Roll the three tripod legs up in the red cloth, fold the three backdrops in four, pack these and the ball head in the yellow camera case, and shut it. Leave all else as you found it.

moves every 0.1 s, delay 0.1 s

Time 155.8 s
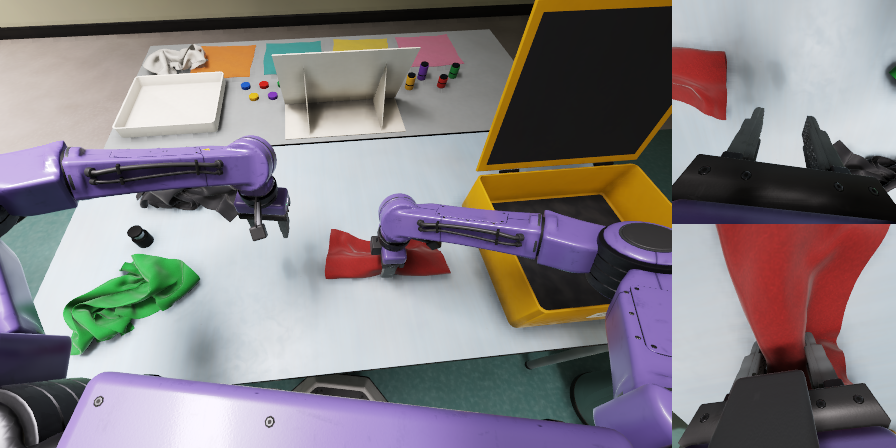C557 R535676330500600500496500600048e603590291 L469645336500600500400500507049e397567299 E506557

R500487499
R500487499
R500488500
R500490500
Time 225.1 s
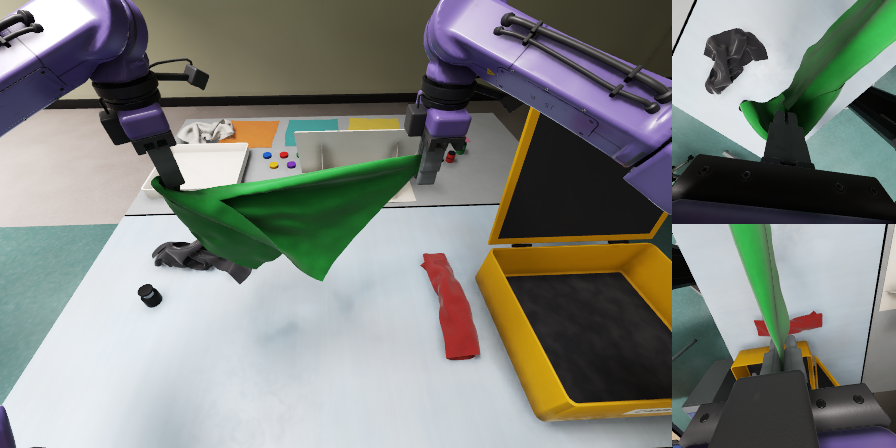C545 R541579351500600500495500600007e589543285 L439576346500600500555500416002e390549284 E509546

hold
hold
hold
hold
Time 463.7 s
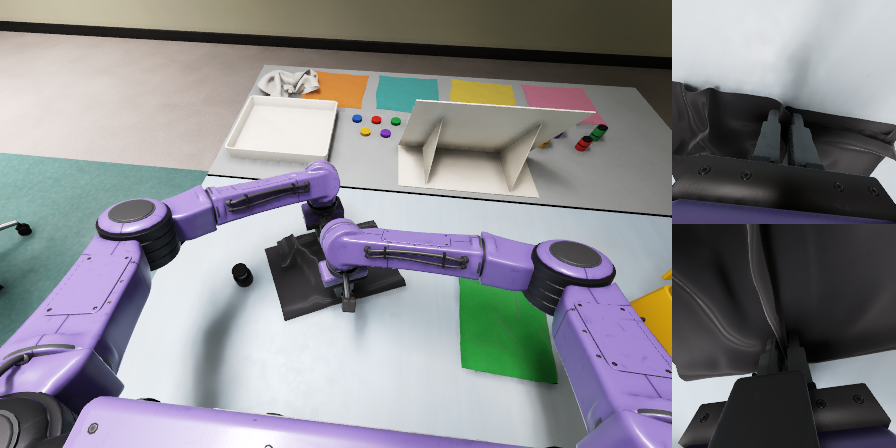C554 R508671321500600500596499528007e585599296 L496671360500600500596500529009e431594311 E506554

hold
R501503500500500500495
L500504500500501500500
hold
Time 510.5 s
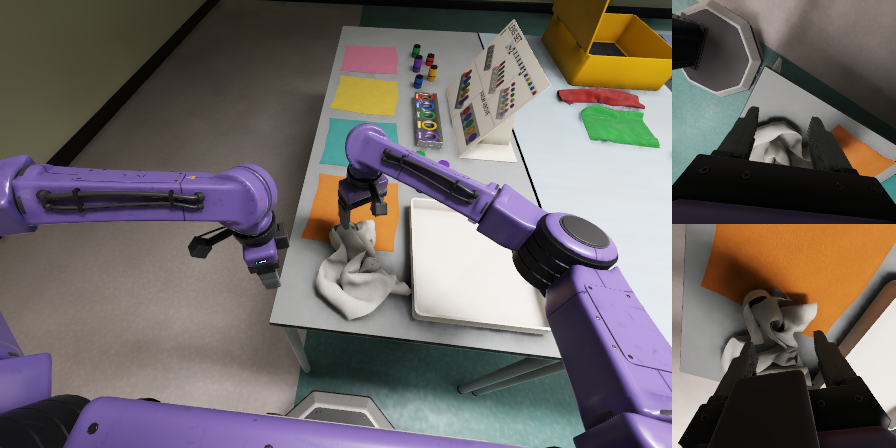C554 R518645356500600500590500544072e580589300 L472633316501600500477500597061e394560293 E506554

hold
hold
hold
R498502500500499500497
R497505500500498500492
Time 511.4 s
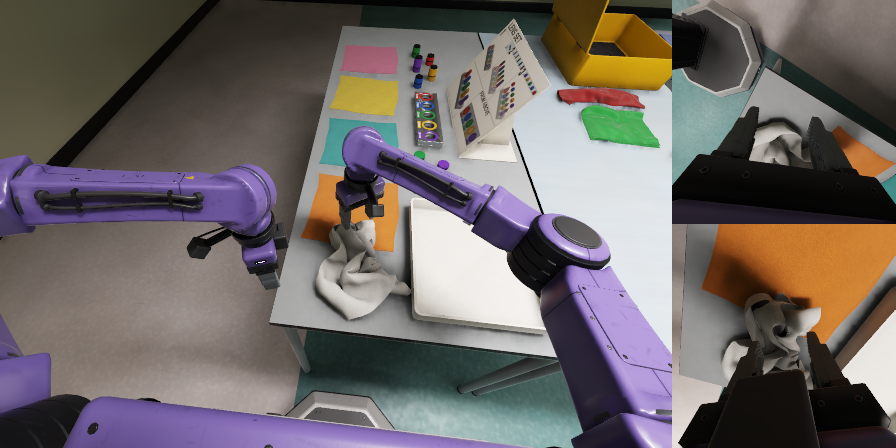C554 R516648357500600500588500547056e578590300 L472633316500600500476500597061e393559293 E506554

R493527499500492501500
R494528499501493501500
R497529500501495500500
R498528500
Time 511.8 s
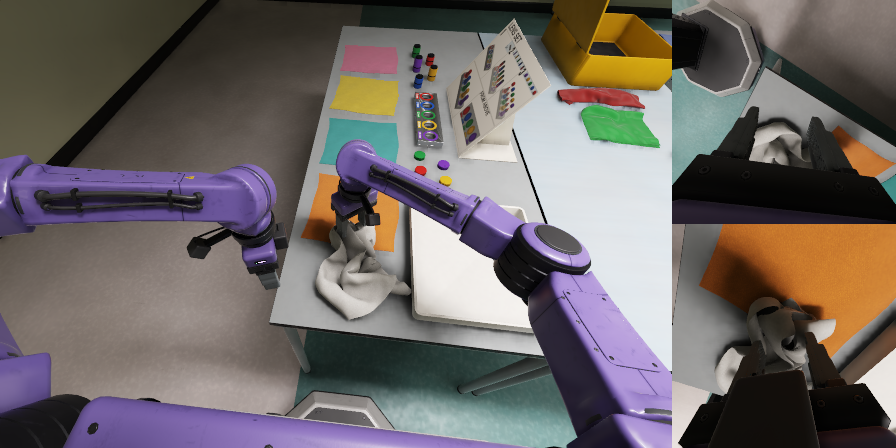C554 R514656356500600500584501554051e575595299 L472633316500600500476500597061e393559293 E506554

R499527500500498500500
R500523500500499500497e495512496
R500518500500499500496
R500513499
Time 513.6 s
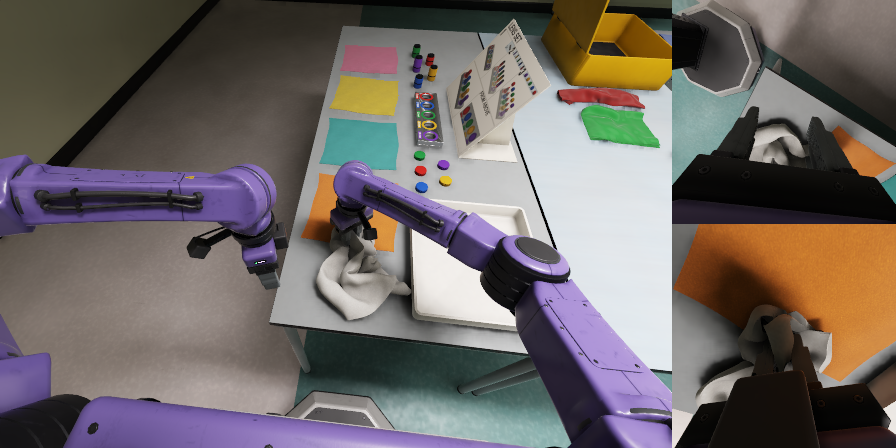C554 R513668357500600500582500557021e572600298 L472633316500600500476500597061e393559293 E506554

R500501500500500500490
R500501500500500500492
R500501500500500500493
R500502499500500501495
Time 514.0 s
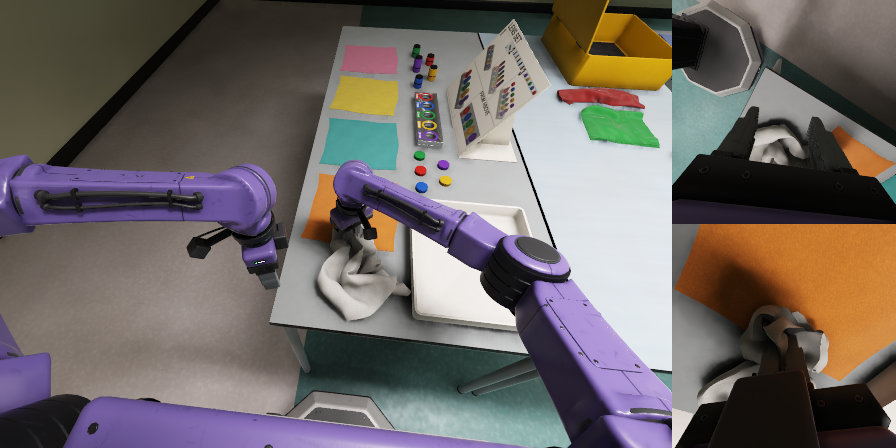C554 R513668357500600500582500557011e572600298 L472633316500600500476500597061e393559293 E506554

R500502499500500501495
R500502499500500500495
hold
hold
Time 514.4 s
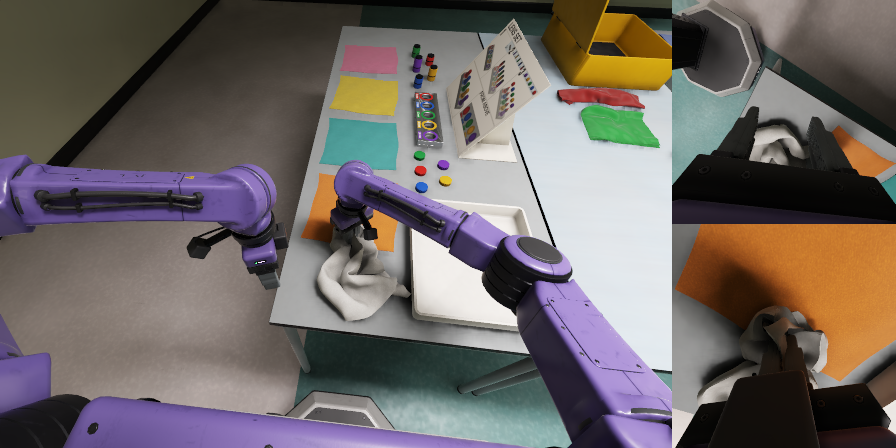C554 R513668357500600501582500557009e572600298 L472633316500600500476500597061e393559293 E506554

hold
hold
R500500499
R500497499
R500492499
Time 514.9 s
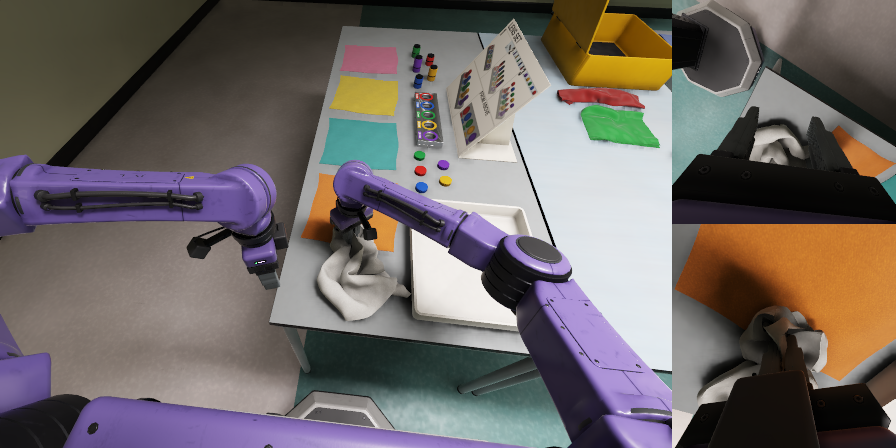C554 R513668357500600501582499557009e572599298 L472633316500600500476500597061e393559293 E506554

R500486499
R501480498
R501476497e507492502
R501475496e508493501
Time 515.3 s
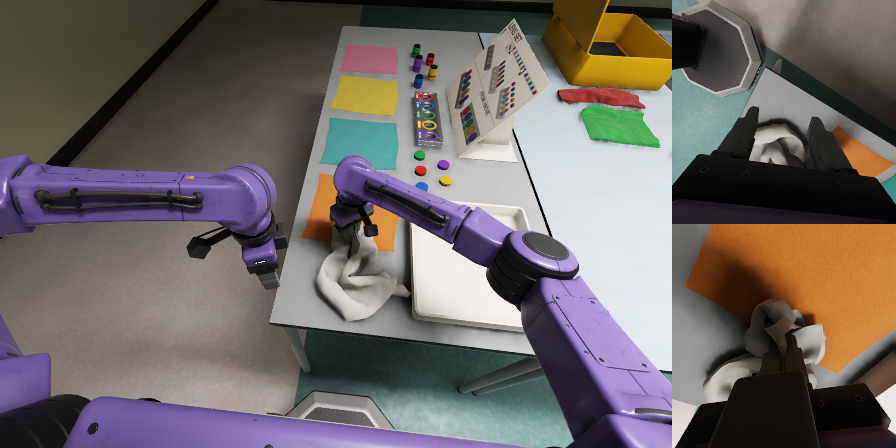C554 R514663356500600501582500557009e573598298 L472633316500600500476500597061e393559293 E506554

R500475495
R500476494
R501476492
R501477489
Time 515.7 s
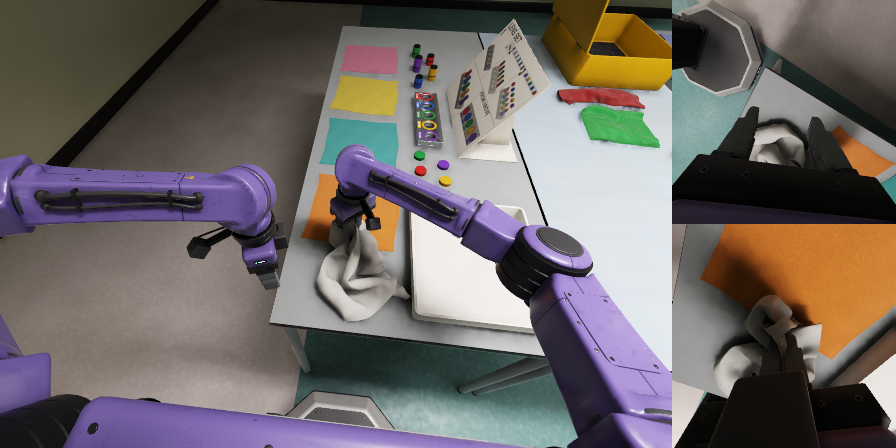C554 R514655355500600501582500557009e576595299 L472633316500600500476500597061e393559293 E506554

R501477486
R501478485e512491500
R500478484e512493499
R500479484
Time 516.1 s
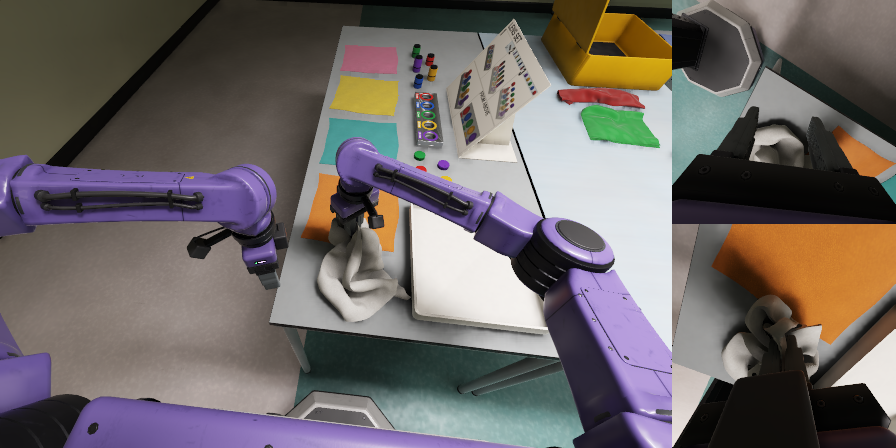C554 R514648350500600501582500557009e580591299 L472633316500600500476500597061e393559293 E506554

R500479484
R500480484
R500480484
R499480483
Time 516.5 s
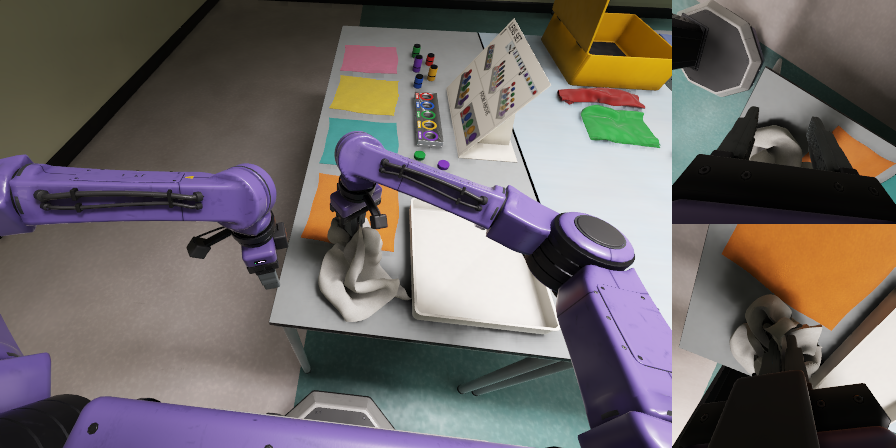C554 R514641345500600501582500557009e584588299 L472633316500600500476500597061e393559293 E506554

R500480483e509490499
R500482483
R500484485
R500488488
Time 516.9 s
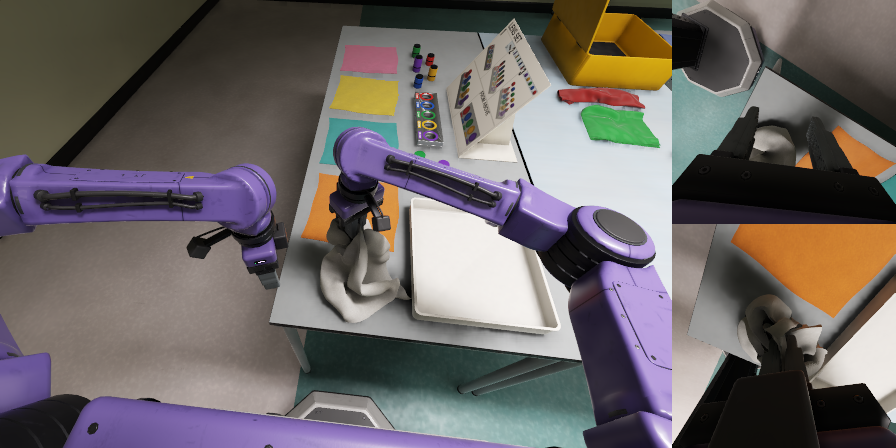C554 R514635340500600501582500557009e587584299 L472633316500600500476500597061e393559293 E506554

R500492492
hold
R499498498
hold
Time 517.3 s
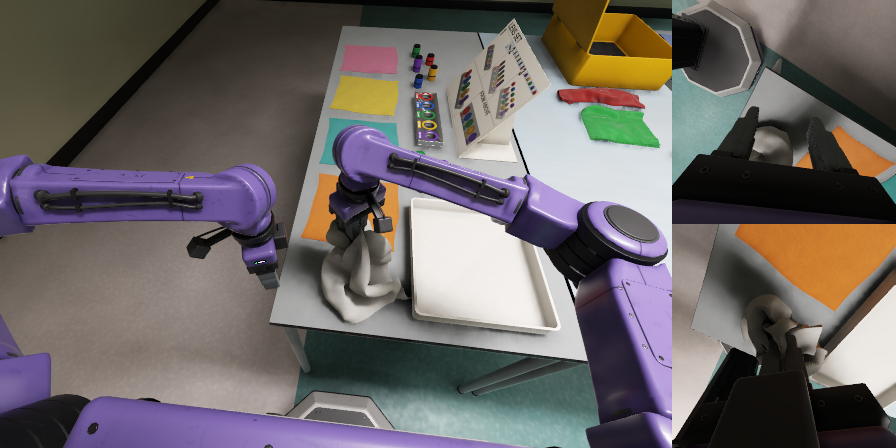C554 R514632337500600500582500557009e588582299 L472633316500600500476500597061e393559293 E506554

hold
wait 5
R500497500
R500493499
R500486499
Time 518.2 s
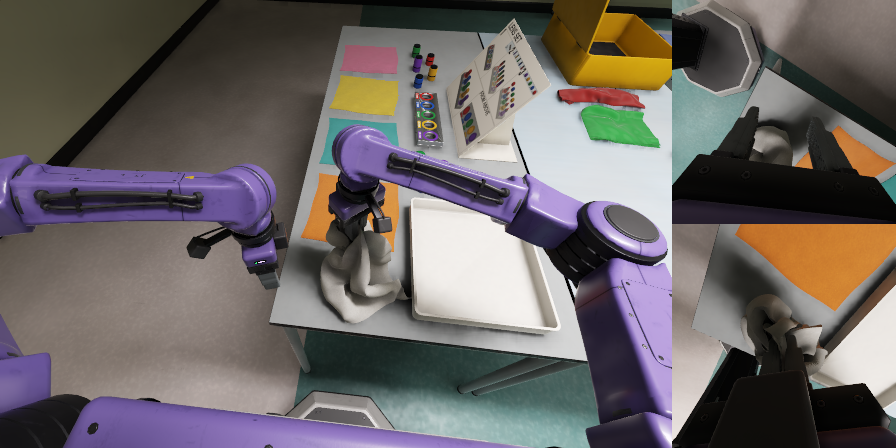C554 R514632337500600500582500557009e588582299 L472633316500600500476500597061e393559293 E506554

R500479498e502490500
R501472497499501501500e503485500
R501467496e503481500
R501465496499502500500e501479501
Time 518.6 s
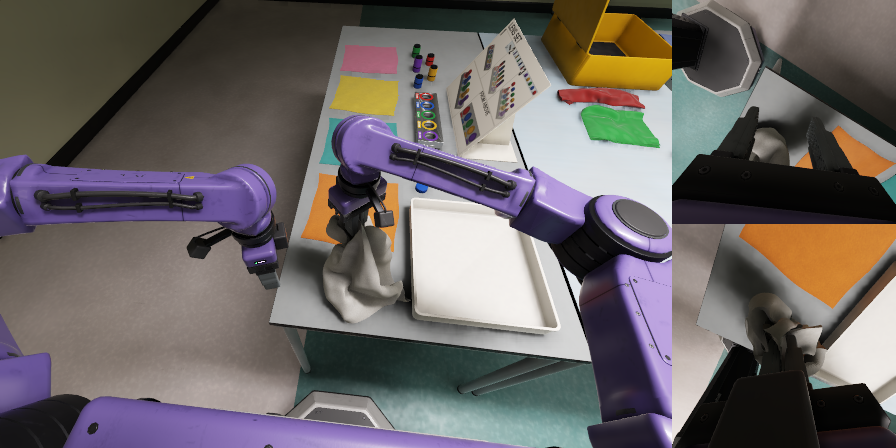C554 R514626336500600500582500557009e588579299 L472633316500600500476500597061e393559293 E506554

R501464496500502500500
R501464496
R501464496500502500500
R501464496e500475498
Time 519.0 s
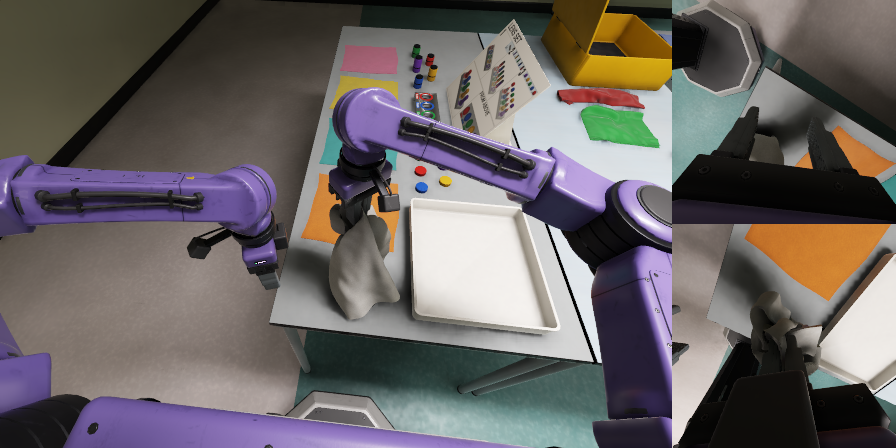C554 R514615335499600500584500555009e589572299 L472633316500600500476500597061e393560293 E506554

R501464496499502500500e499478498
R501464495499502500500e499477497
R501463495500503500500e500477496
R502463495500503500500
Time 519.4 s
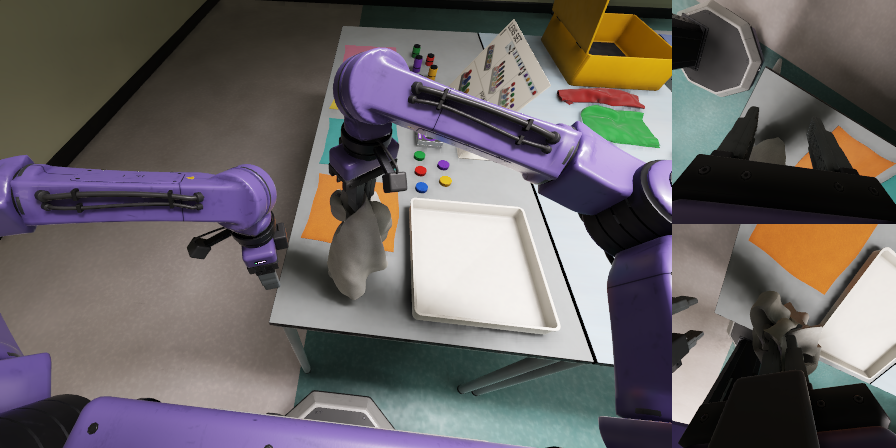C554 R514604334499600500585501553009e589564298 L472633316500600500476500597061e393559293 E506554

R502463495500503500500
R503464495500504500500
R502464495500504500500e499475493
R503464495500504500500e498476493
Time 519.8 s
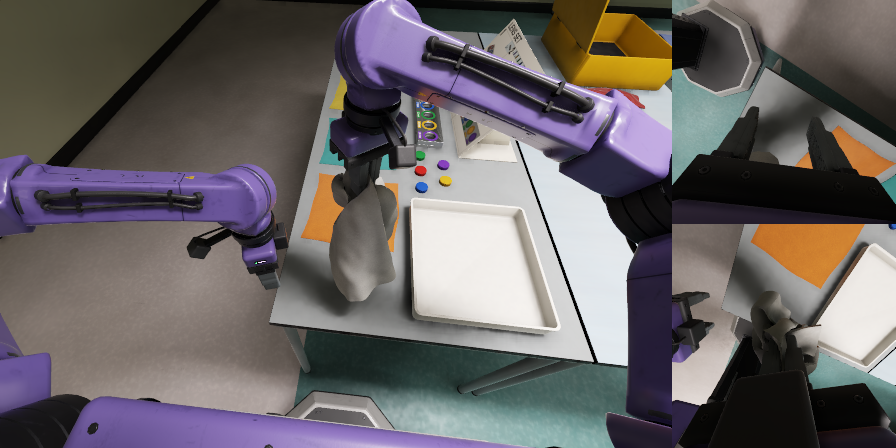C554 R515591332499600500587501550009e589555296 L472633316500600500476500597061e393559293 E506554

R503464495499503500500e497477493
R503464494499503500500e498476491
R503465493500504500500e497476491
R503465492500504500500e498476489
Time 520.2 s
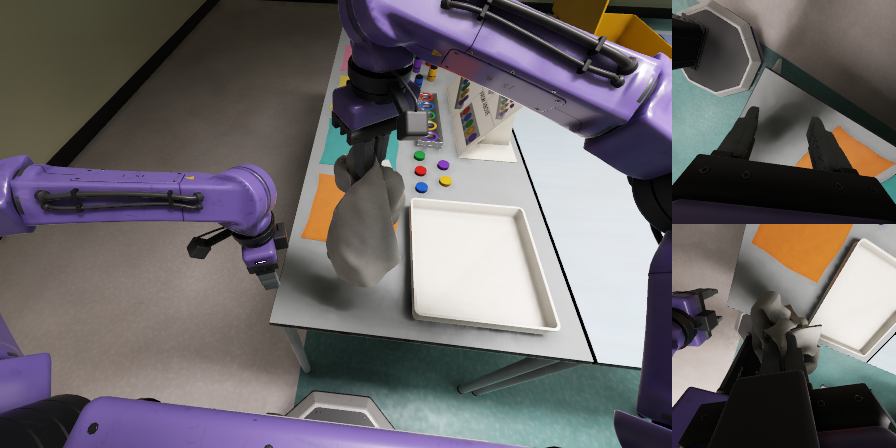C554 R516580331499600500588501547009e588548294 L472633316500600500476500597061e393559293 E506554

R504466491500505500500e499476488
R504466490500505500500e498475487
R505466489500506500500e498476487
R505466488500506500500
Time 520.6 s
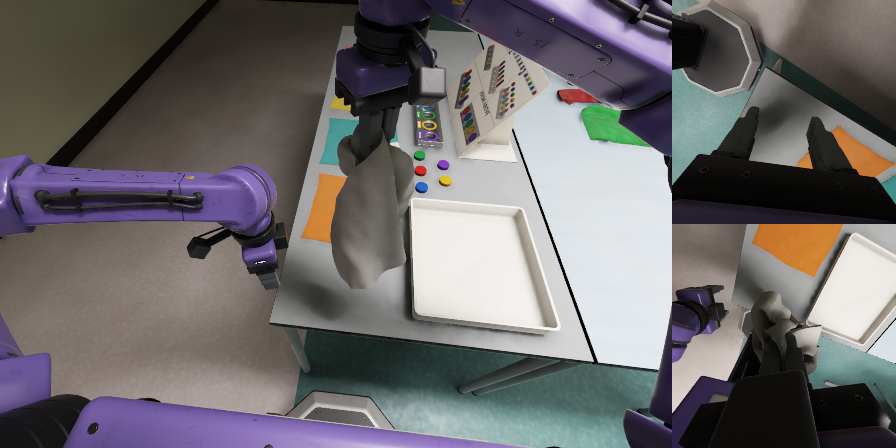C554 R517569328499600500591501542009e588540290 L472633316500600500476500597061e393559293 E506554

R505467487500506500500
R505469487499506500500
R505473488499505500500
R504479490499504500500
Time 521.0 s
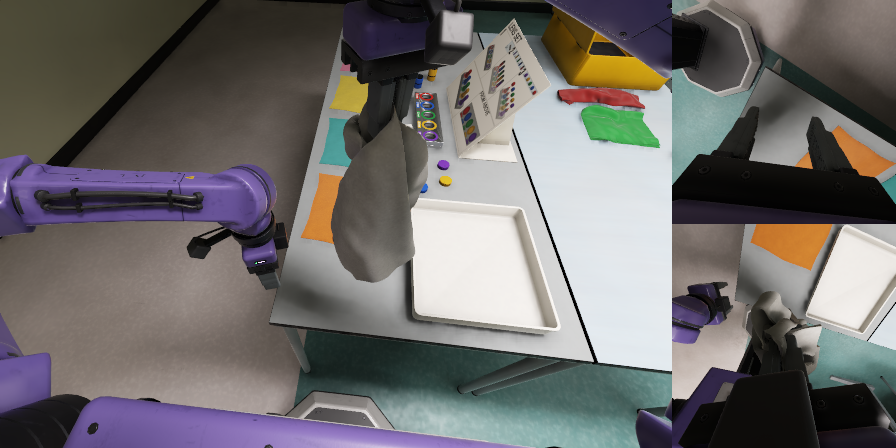C554 R518558324499600500593501536009e587532285 L472633316500600500476500597061e393559293 E506554

R503486493500503500500
R502492496
hold
hold
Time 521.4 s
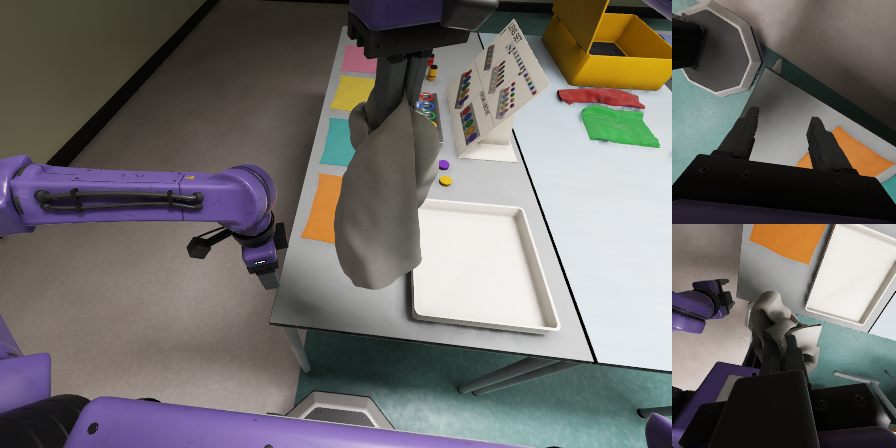C554 R519552321499600500595501533009e587527282 L472633316500600500476500597061e393559293 E506554

hold
hold
hold
hold
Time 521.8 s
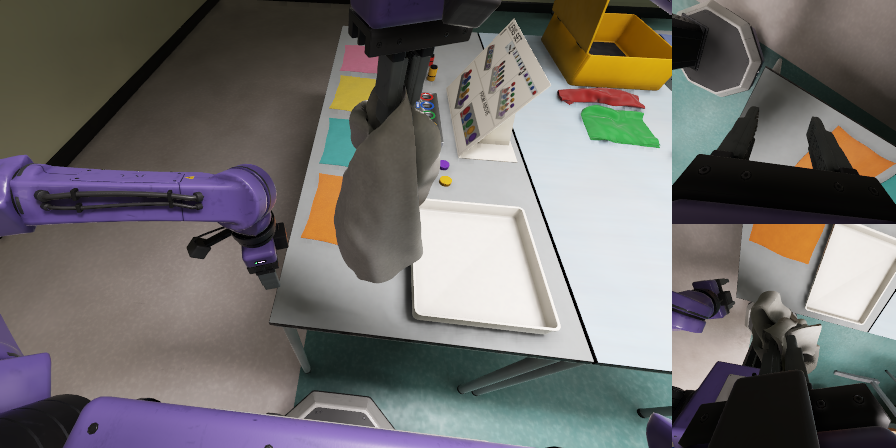C554 R520552321499600500595501532009e587527281 L472633316500600500476500597061e393559293 E506554

hold
hold
hold
hold
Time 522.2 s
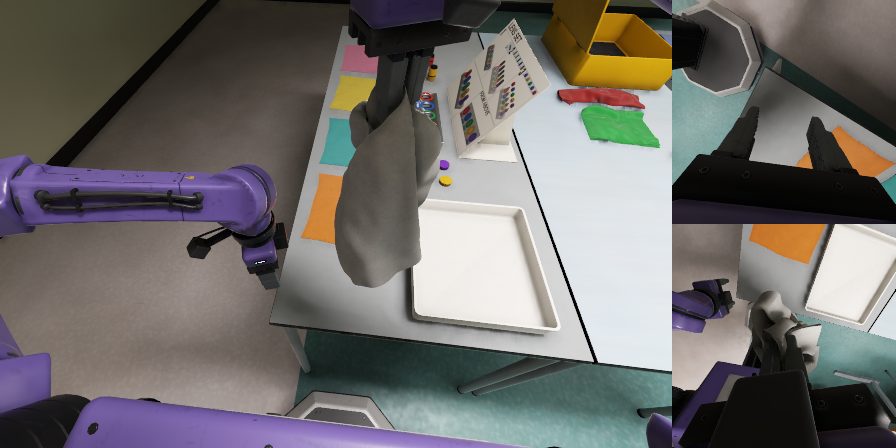C554 R520552321499600500595501533009e587527281 L472633316500600500476500597061e393559293 E506554

hold
hold
hold
hold
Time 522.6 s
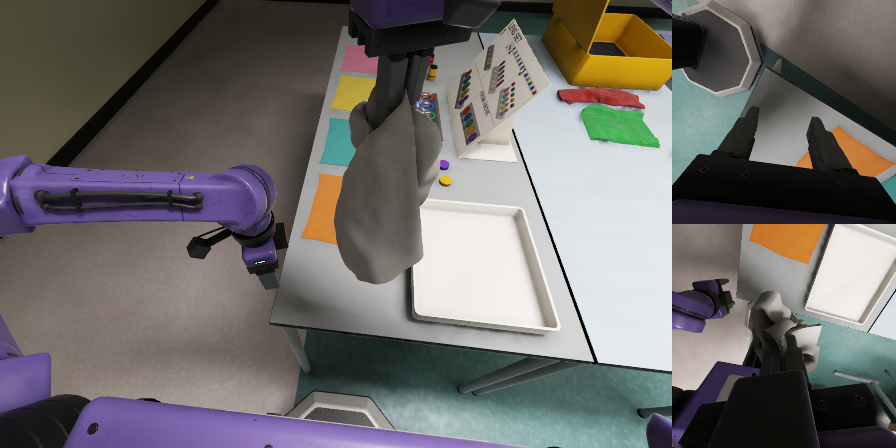C554 R520552321499600500595501533009e587527281 L472633316500600500476500597061e393559293 E506554

hold
hold
hold
B500500499
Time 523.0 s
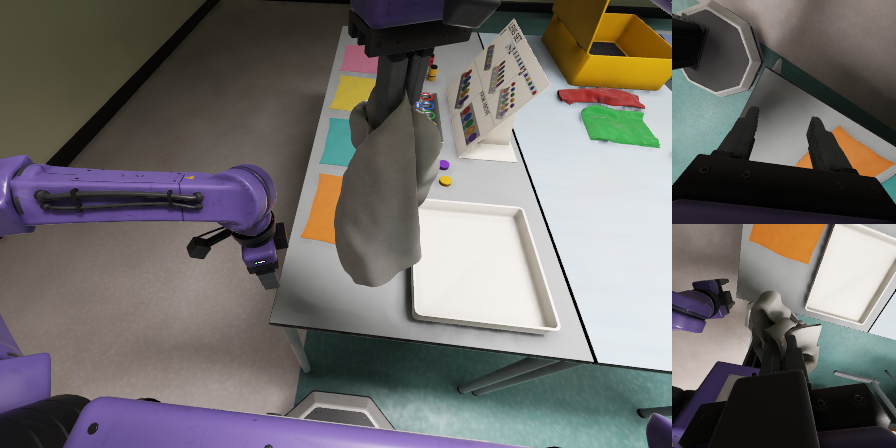C554 R520552321499600500595501533009e587527281 L472633316500600500476500597061e393559293 E506554

B500500495
B500500489
B500500481
B500500474
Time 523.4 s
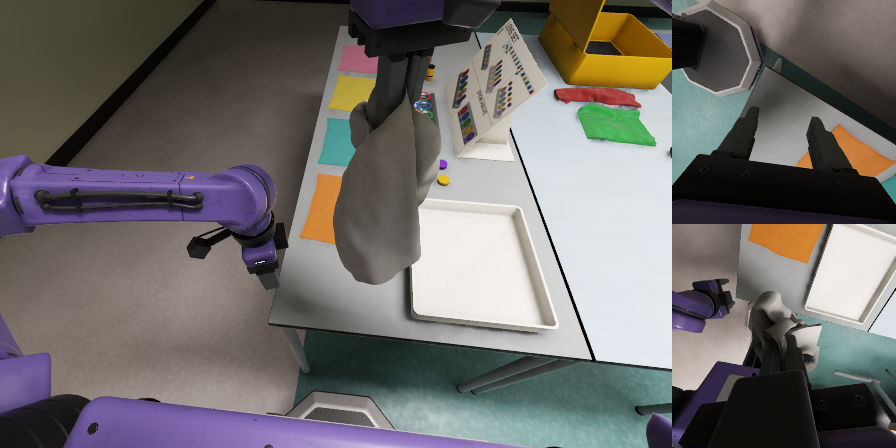C554 R520552321499600500595501533009e588527281 L472633316500600500476500597061e393559293 E506554

L501500500 B500500467
B500500461
L501500500 B500500455
B500500449
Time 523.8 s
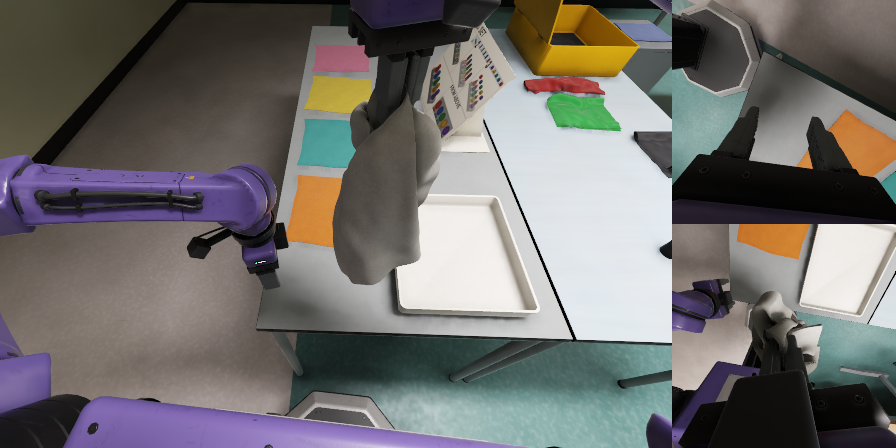C554 R520552321499600500595501533009e587527281 L472633316500600500476500597061e393559293 E506554

B500500444
B500500438
R501500500500501500500 L501499500 B500500433
B500500428
